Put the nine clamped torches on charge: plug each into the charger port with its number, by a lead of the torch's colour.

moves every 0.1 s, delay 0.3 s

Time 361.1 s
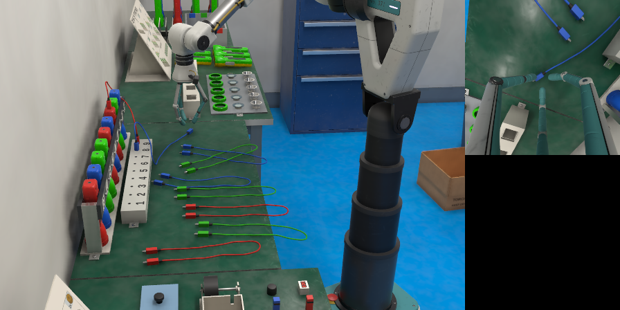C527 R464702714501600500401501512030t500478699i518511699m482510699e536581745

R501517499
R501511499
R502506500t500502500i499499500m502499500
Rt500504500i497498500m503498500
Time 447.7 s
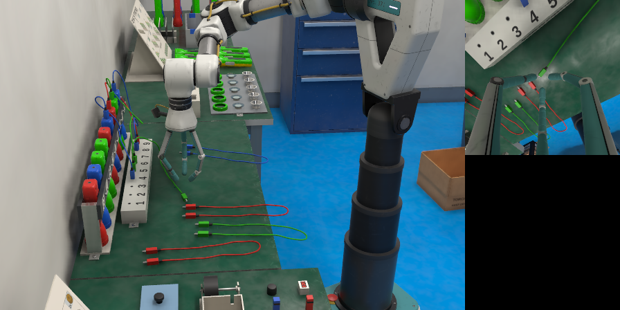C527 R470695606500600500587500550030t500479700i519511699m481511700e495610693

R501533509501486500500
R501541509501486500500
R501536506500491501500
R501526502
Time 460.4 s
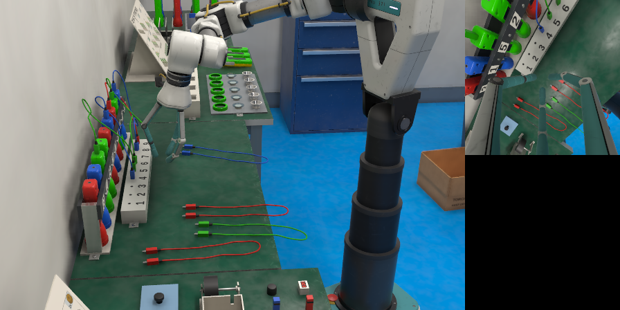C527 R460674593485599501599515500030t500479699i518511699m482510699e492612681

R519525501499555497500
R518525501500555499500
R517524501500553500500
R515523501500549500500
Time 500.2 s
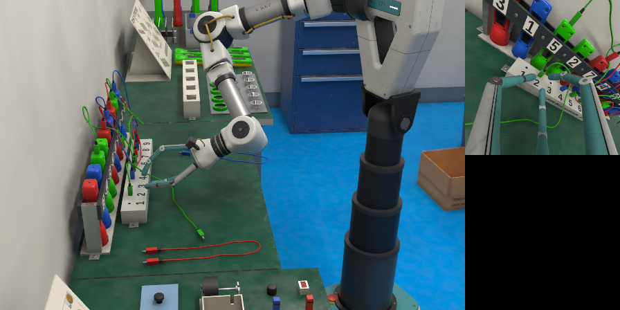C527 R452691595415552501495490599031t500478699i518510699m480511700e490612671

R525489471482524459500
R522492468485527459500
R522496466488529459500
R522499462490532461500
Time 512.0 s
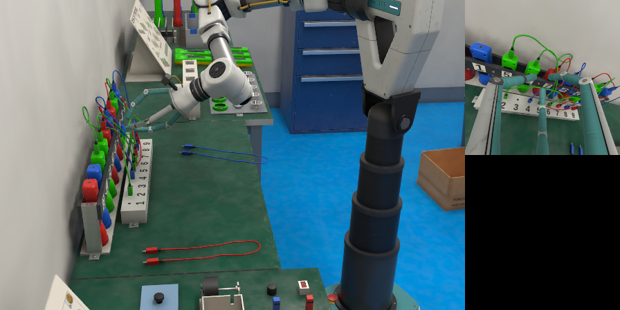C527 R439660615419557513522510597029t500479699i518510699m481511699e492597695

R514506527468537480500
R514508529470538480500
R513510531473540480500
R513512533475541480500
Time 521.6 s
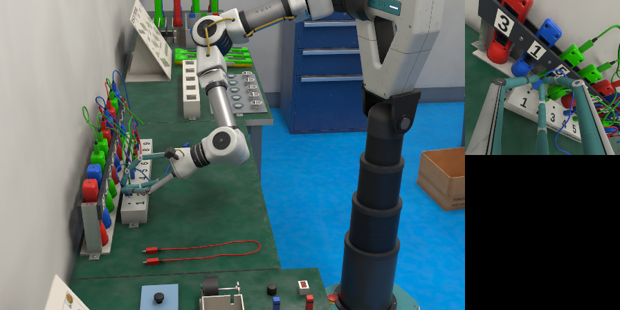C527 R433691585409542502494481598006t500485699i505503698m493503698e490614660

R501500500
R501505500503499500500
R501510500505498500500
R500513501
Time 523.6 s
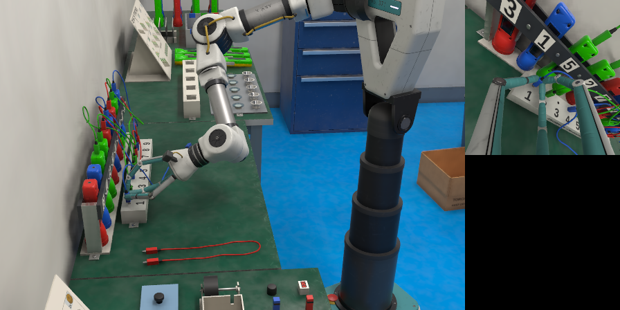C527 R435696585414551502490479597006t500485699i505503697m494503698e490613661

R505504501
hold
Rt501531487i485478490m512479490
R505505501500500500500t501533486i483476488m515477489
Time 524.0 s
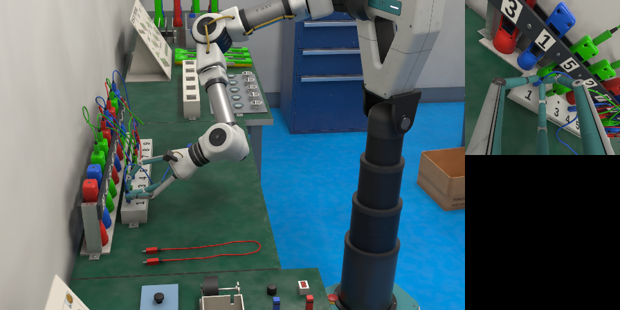C527 R436696585414552502489479597006t500485699i505503697m494503698e490613662

R506506502499500502500t501533485m515477488
R506507502499500503500
R506508502
R505508501500500501500
R505509501t501534485i484476488m513477488
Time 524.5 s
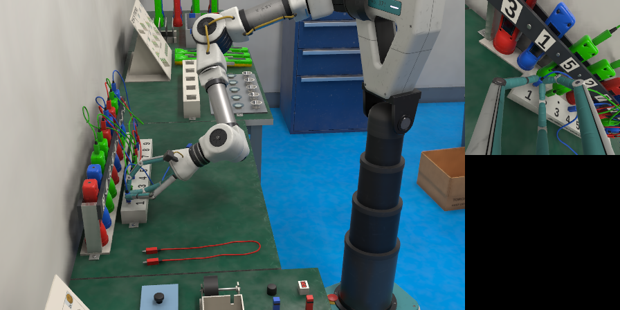C527 R436697585413550501490480597005t500485699i505502697m494502698e490614662

hold
hold
hold
R504508501t501538483i480473486m517474486
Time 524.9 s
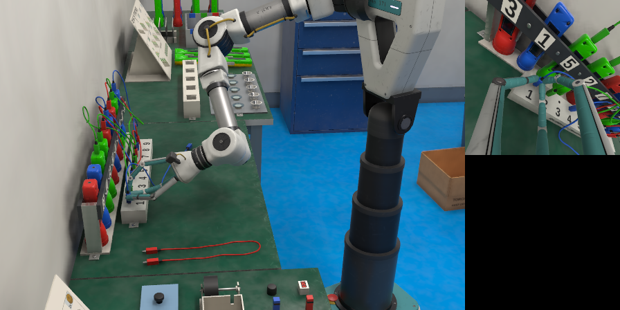C527 R436697585412548501491481598005t500485698i505502697m494502697e491615661

R505509501t501539482i479473485m518473485
R505510501501500499500i479472485
R504509501t501539481
hold
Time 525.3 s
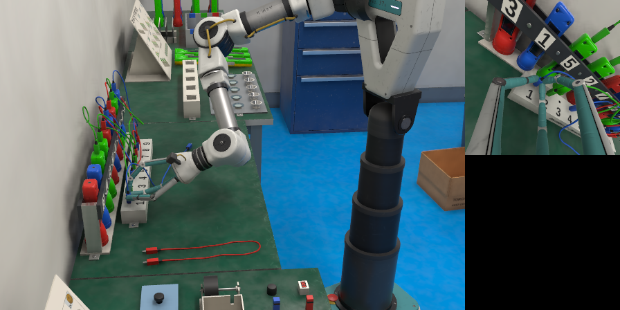C527 R436698586412548501490481598005t500485699i504502696m494502697e491615661

hold
hold
R504504501
R504501501t500530487i482484490m517485490
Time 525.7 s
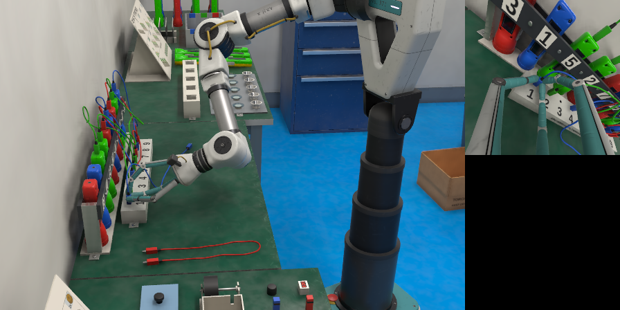C527 R436698585411546501491481598005t500485698i505502696m495502697e491616660

R504500501t500511496i495493497m505493497
Rt500499500i501500500m499500500
Rt500499500i501500500m499500500
Rt500499500i501500500m498500500
hold
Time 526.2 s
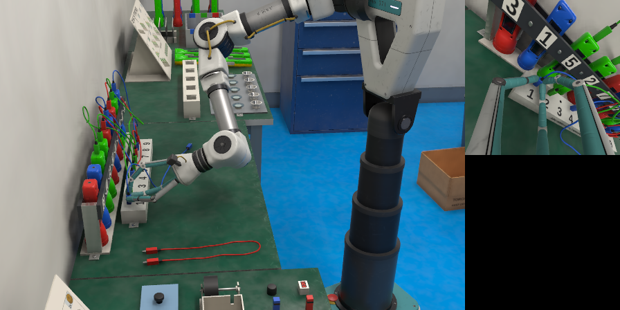C527 R436698585412547501491480598006t500484698i505503697m494503698e491615661

R504498500t500499500i501500500m497501500
R513492501t500495500i509505501m491505501
R524484503t500494500i512507501m491506501
R538476507i509505501m493505501
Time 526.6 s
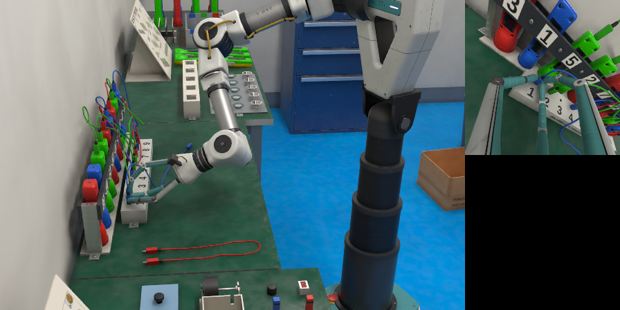C527 R437699586412548501490480598011t500481699i507504697m493503698e491615661

R548470514t500500501i503502501
R553466525500500499500t500503500i500500501
R553464537500500496500m499501501
R547464548500500486500t500502500
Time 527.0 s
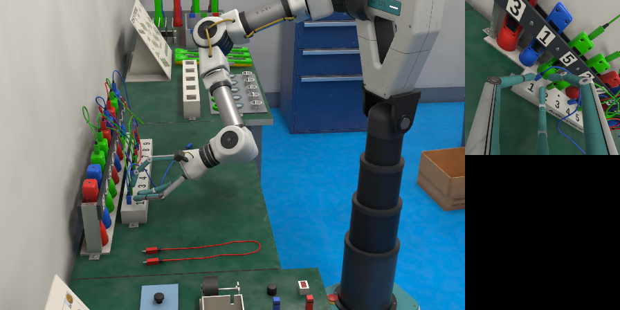C527 R444694587412548501490480598031t500475699i519511698m483510699e490614664

R539465555500501475500
R529466561499502465500
R522468563497504459500
R516472560490513460500
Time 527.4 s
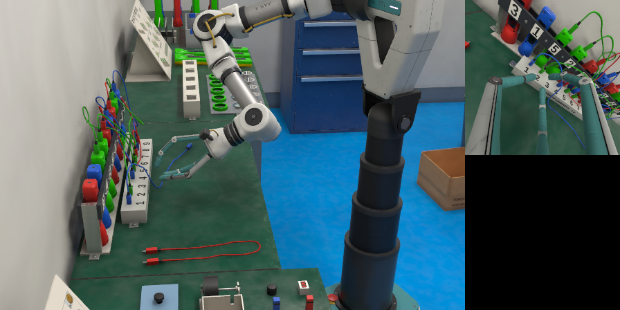C527 R460684599417555500488481598030t500478699i518511699m482511700e490608680

R512476554484523463500
R508482546482534469500
R505486540482542474500
R502489535484547478500e524483534
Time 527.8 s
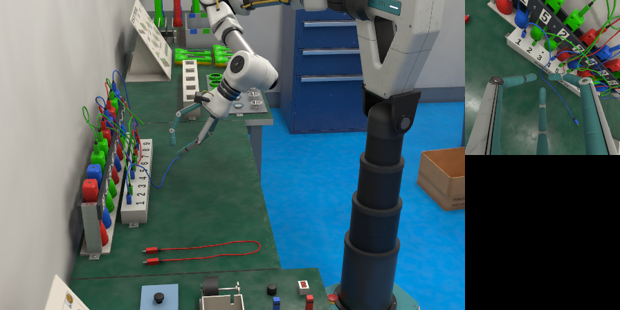C527 R469677619447585501490492599030t500478699i518511699m482511700e498592708

R501491532486550480500e520485526
R500492530489551482500
R500493529491552483500
R499494529494553485500
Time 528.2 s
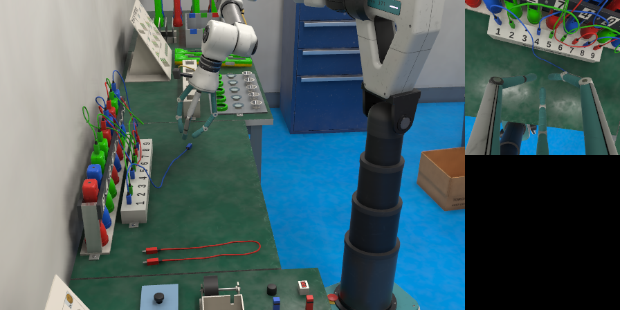C527 R471674632474596501534509594030t500478699i518511699m482511700e506586721

R499495529496554488500
R499496530497554491500
R500497530498555494500
R500497531499555496500
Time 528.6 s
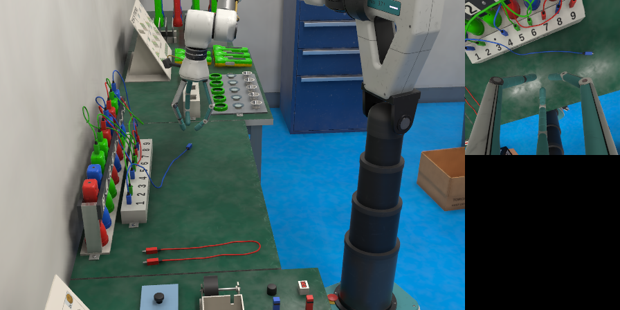C527 R472672642492600500581506558030t500478699i518511699m482511700e511584726

R500497530500555498500
R500498529500555499500
R500499529500556500500
R499500528500556500500
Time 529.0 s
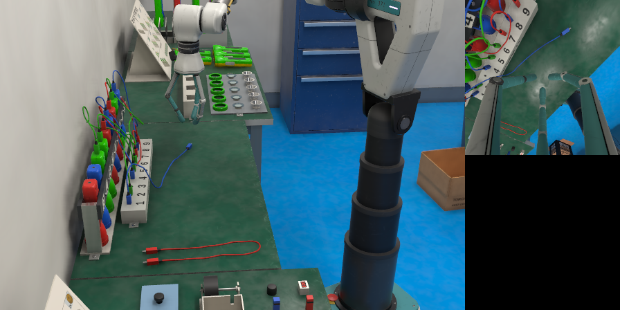C527 R472671652500600500600500502030t500478699i518511699m482511700e517583732

R499501528500556500500
R498502527501556500500
R498503526501556500500
R498504525501556500500
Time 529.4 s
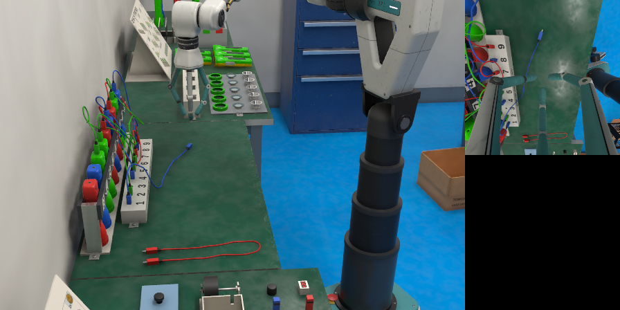C527 R471671661500600500583500444030t500478699i518511699m482511700e523583737

R498505524500556500500
R498506523500556500500
R498507522500556500500
R498509521500556500500
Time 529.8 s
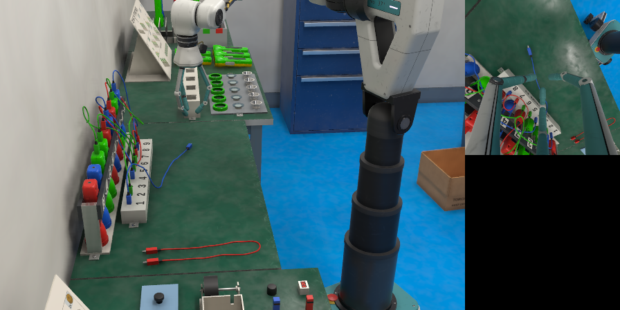C527 R470673669500600500535500406030t500478699i518511699m482511700e528582740

R498510520500556500500
R499512519500556500500
R499513518500556500500
R499515516501556500500
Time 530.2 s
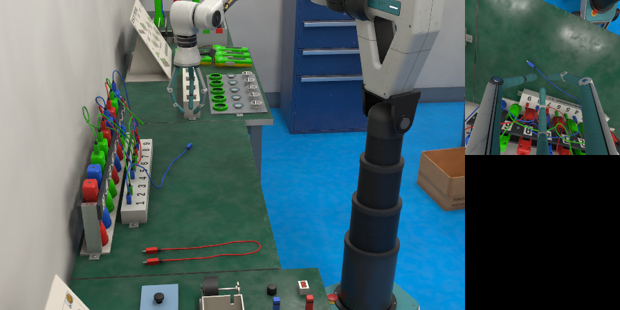C527 R469676677500600500475500403030t500478699i518511699m482511700e531582742

R498519515501555500500
R498525514501553500500
R498531513500548501500
R500534510500537501500
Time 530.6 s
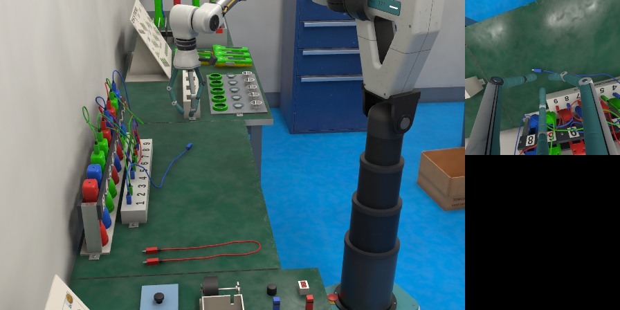C527 R469680682500600500423500436030t500478699i518511699m482511700e533582743

R500534507500526501500
R501525504500515500500
hold
R501504500
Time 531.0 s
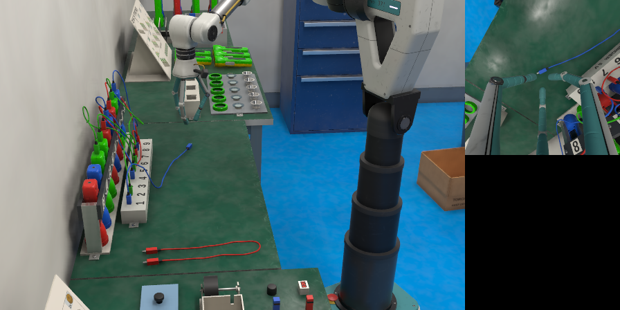C527 R468690686500600500402500480030t500478699i518511699m482511700e532583742

hold
R502499499
hold
R501500499500501500500
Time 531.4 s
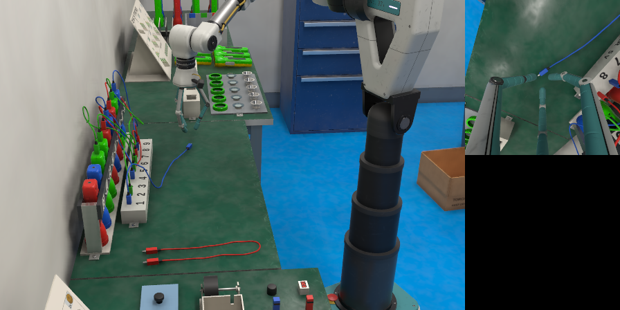C527 R467695687500600500401500490030t500478699i518511699m482511700e531584742

R499508497500507501500
R497516494500514501500
R495523492500519501500
R494526491500520500500
R496527494500515500500
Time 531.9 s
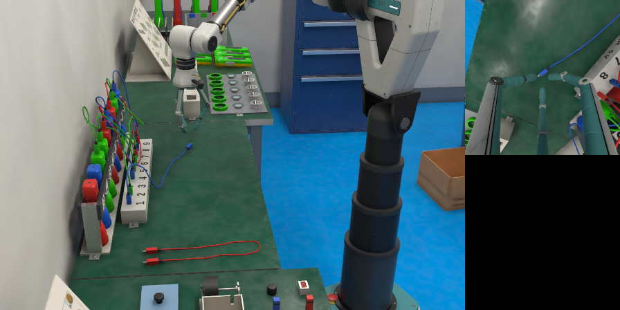C527 R467697687500600500400500493030t500478699i518511699m482511700e530584741

R498526496
R501522498500504501500
R501517499
R502511499
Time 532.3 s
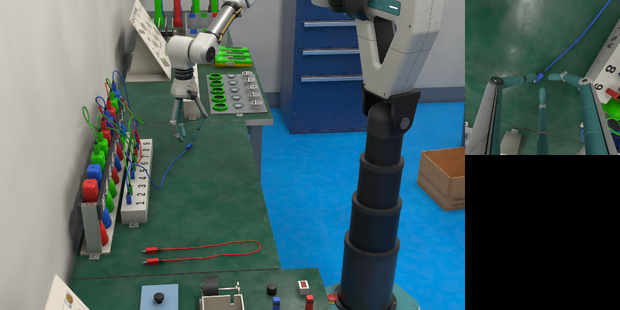C527 R465705685500600500401500513030t500478699i518511699m482511700e525588738

R502506500t500503500i498499500m503498500
R501502500t500505500i496498500m505497500
Rt500505500i496498500
Rt500505500i496498500m505497500
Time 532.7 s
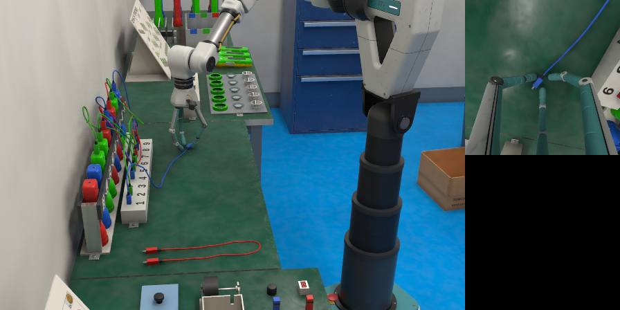C527 R465711684500600500401500515030t500479699i518511699m482511700e524589737

Rt500505500i496498500m505497500
Rt500505500i496498500m505497500
Rt500501500i496497500m505497500
Rt500505498i495496498m506496498
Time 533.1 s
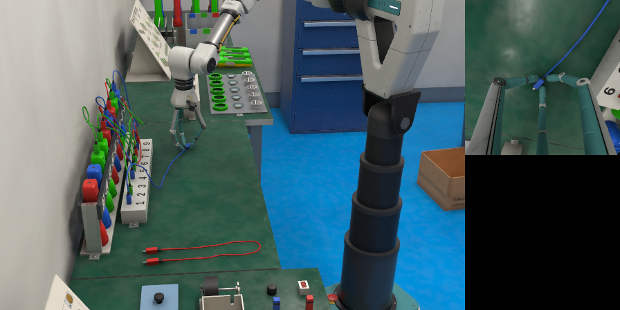C527 R465711685499600500401499515018t500485700i513508699m486508700e524589737

Rt500514495i485490493m517490493
Rt500523490i475485487m527484486
Rt500525489i475483487m526482486
Rt500526489i478483488m520481488
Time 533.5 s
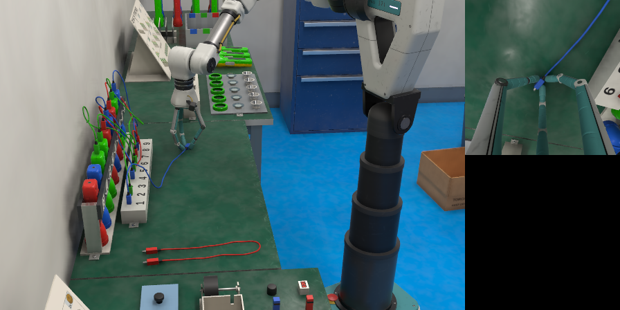C527 R465711684499600500401499515013t500487699i509506699m489507699e524589737

Rt500524491i479482488m519480489
Ri479481488m519479489
hold
Rm518478488
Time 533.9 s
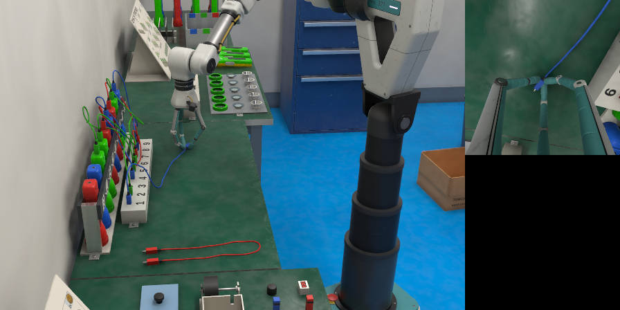C527 R465712684500600500401500515006t500489698i505506697m495507697e524590737

hold
R501497499i480480488
R501488497i481480488m517478488
R501475494500499500500t500522492i485483491m513480491
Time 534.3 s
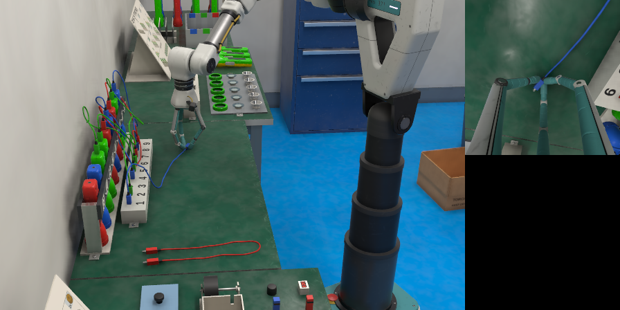C527 R465712684499600500401499515006t500488698i505506697m495506697e524589737

R499461487500495500500t500518493i491486494m508483494
R497452480500488500500m507483494
R496452474501476500500t500520492
R495456472501466500500t500523492i491487495
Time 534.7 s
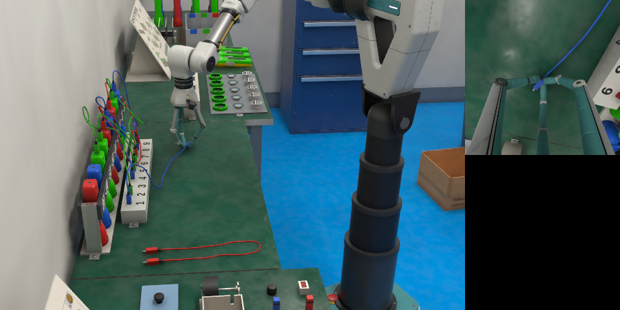C527 R465708683499600500401499514006t500487699i505505697m494505698e525588738

R495464472501458499500
R495470474500455500500t500522492i492487495m507484495
R495475475500453500500
R496477476500452500500
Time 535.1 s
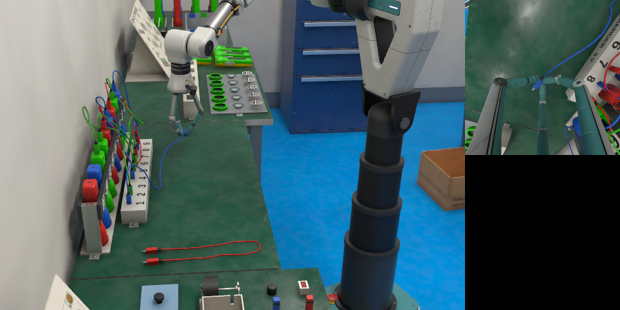C527 R463693676499600500401499488006t500486699i506504697m494505698e523587737

R495478475501452500500i493486495e487499490
R495480475501452501500e487499489
R495480474501452502500e487498489
R495481474501453503500i494485495m506484494
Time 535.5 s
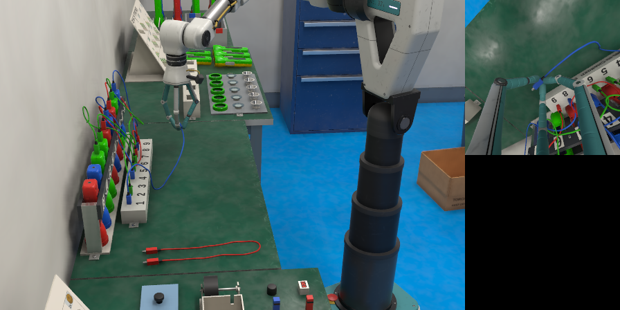C527 R461685668499600500419499441007t500486699i506504697m493505698e520587734

R495481473502453504500
R495482473503453506500
R495482471503453507500
R495483472504453509500
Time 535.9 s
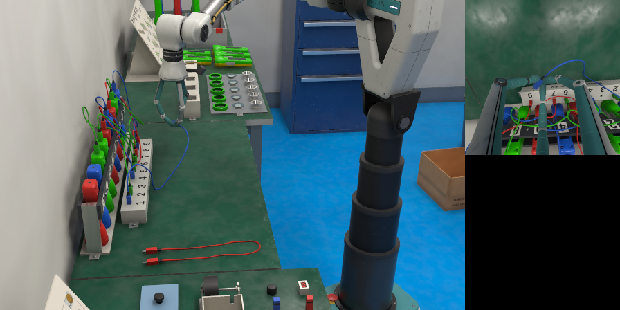C527 R459680660497600500460499408007t500486699i506504697m493504698e516587730

R495483471506454510500
R494484470507454511500
R494484470508455511500e490499490
R494485470509455511500
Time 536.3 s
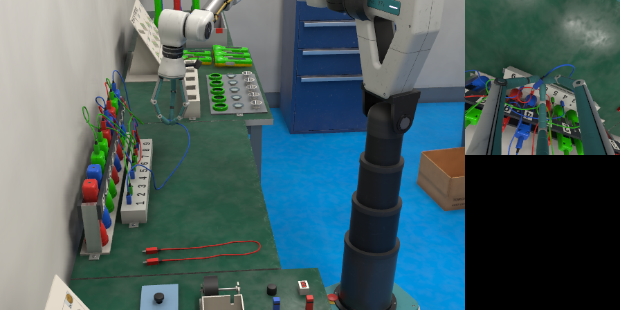C527 R456674651489599501511502401007t500486699i506504697m493504698e512587727

R494485470511455512500
R494486469513456512500
R494487469514456512500
R494487469515457511500
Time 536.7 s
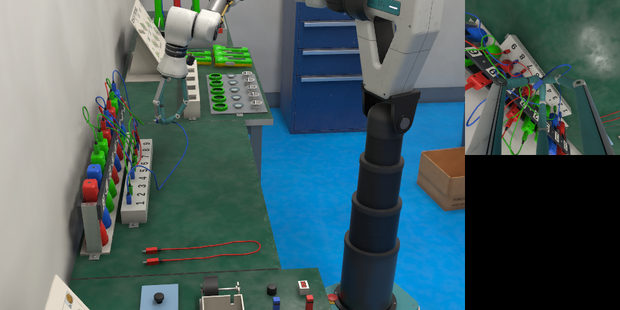C527 R453670642477597501556514418007t500486699i506504697m493504698e508588723

R494488469517457511500t500523491i493484495m508484495
R494488469518458512500m507483495e486498481
R493489468520458512500
R492489468521459512500t500524490i492483493m508482493
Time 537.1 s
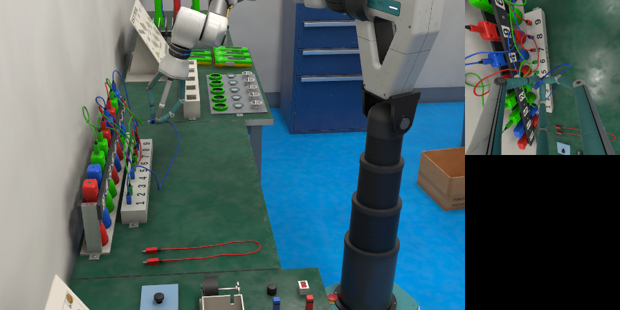C527 R449666632464593501584533457007t500486699i506504697m493504698e503589717

R492491469522460511500t500525490i491482493m510481493
R491491469523461511500t500526489i490481492m511480492
R492491469525461511500t500529488i487480491m514479490
R492492469526462512500m513479490
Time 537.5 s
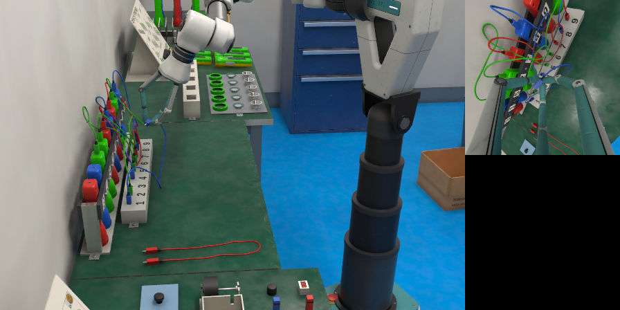C527 R446662622452588502588548507006t500486699i506504698m493504698e498588709

R492492470527463512500i488480491
R491493471528464512500m512478491
R491493471530465511500t500526490i492482494m509481493
R491494470531465512500t500523491i494485495m507484494e488489470
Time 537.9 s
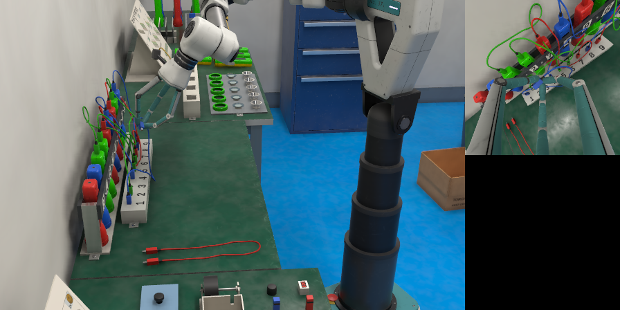C527 R442660613441581502568549554006t500486699i505503697m493504698e493588700

R490495469532467512500t500522492i495486496m506485495
R490495468533468513500t500523491i493485494m507484494
R488496465534471515500t500526490i490483493m510482493
R485496461533474517500t500527489i489482492m511481492
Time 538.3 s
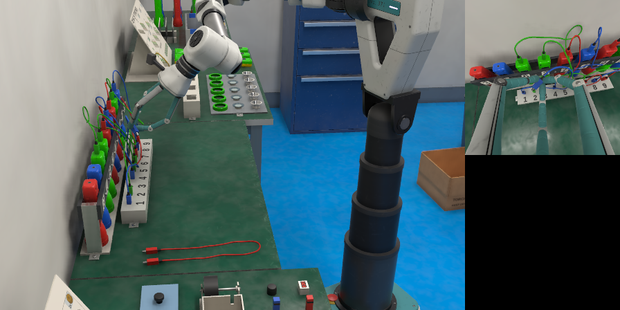C527 R438657604431572502535531588006t500486699i506504698m493504698e489585689

R480498454529480522500t500528488i488481491m512480491
R476500448523486525500t500529488i487480491m513479491
R474503447514491524500i488480491
R473504452507495519500t500522491i495486495m506485495
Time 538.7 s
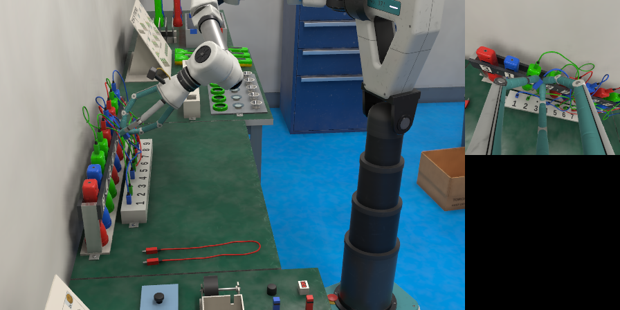C527 R432656593419559502502499600006t500486699i505503698m493504698e485583673

R475506464503498512500i496486496
R478506476
R486505487t500523491
R493502494i495486495
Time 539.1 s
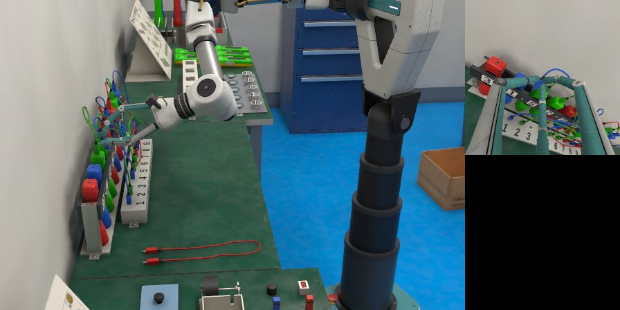C527 R423655577407537502495482598006t500486699i506504698m493504698e484588654

hold
hold
hold
hold
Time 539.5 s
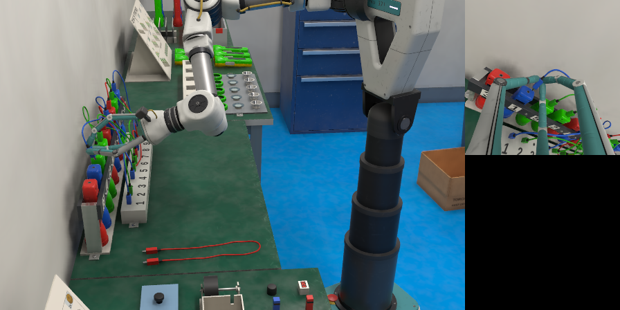C527 R417657572406534502495481598006t500486699i506504698m493504698e485589651

R500505499498501501500
R499512499496501501500
R498515500496501500500
R497514501
R498510501
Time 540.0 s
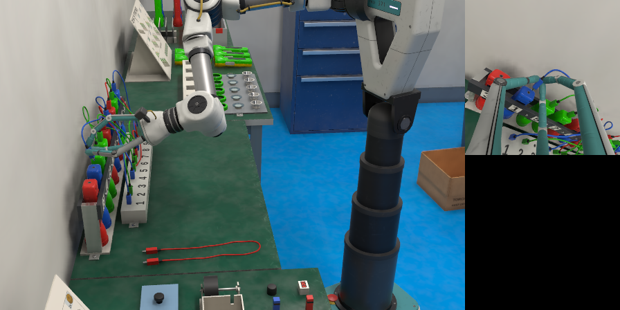C527 R417659572406534502496483598006t500486699i506504697m493504698e485591650

R500508501
R503506499
R506505499500500499500
R507503499500500498500t500525490i491484494m508483494
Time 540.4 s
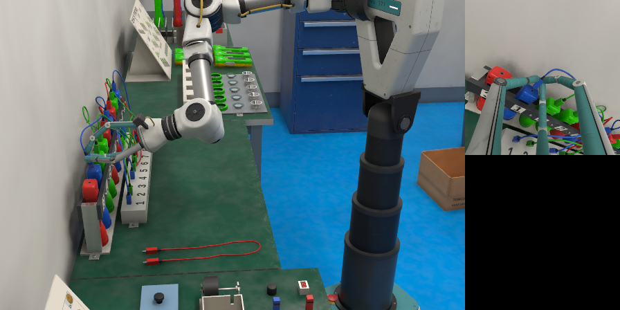C527 R416663572406534502497485599007t500486699i506504698m493504698e485593650

R508502500500500496500t500527489i487482492m510481492
R507502500500500495500t500529487i484481490m512479490
R508502500500500494500i485481491m511478491
R508502501501500494500i486481491
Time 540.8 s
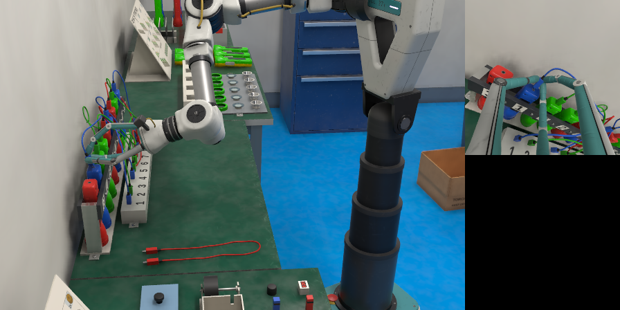C527 R417663572406535502497485599006t500486699i507504698m495504698e485593650

R508502501501500494500m510478491
hold
Ri488481492m510478491
R504502500
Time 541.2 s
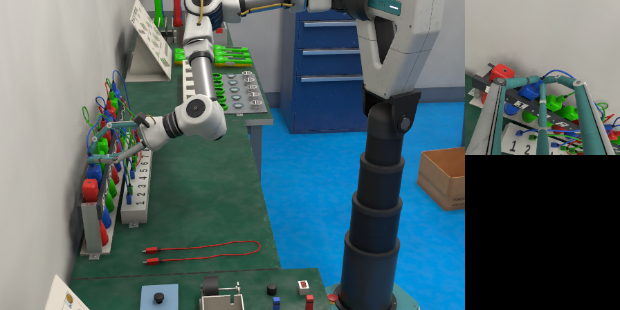C527 R418663572408540502496486599006t500486698i506503697m495504698e485592651

hold
hold
R504503501499500499500t500534485i484478490m514476488
R504503501497500500500t500535484i483477489m515475487
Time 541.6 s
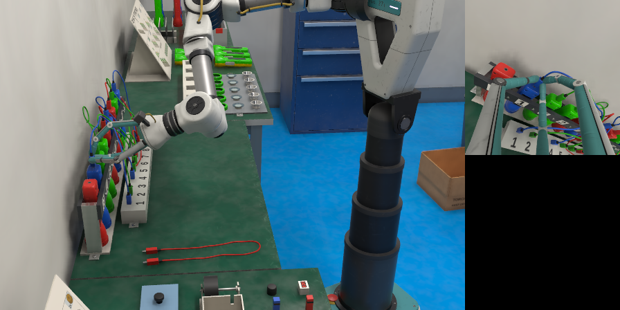C527 R419663572409541502496486599006t500486698i506503697m494504698e485592652

R504505501
R504507501497500500500i484477489m514474488
R504508501
R504509501
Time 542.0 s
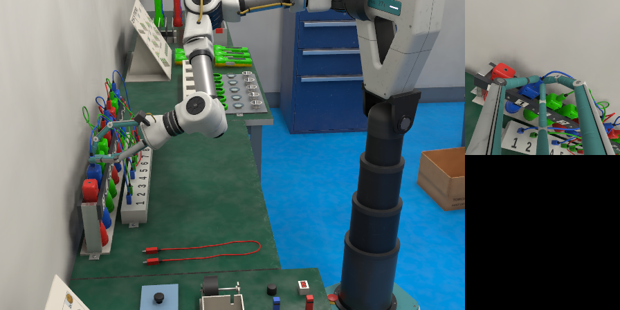C527 R419663573408540501496488599005t500486698i506503697m495504698e485592652

R504509500
hold
Ri485477490m513474488
hold
